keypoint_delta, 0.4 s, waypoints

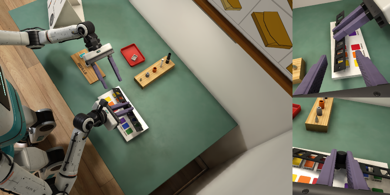R 14 1025 434, 66 56 51, 61 1 -79, 21. L -64 984 536, 46 58 -67, -82 0 -57, 64. Camera 1080, 8 90 43, 100 -9 0

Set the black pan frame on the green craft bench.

R502485489486496512479500531 L500500500
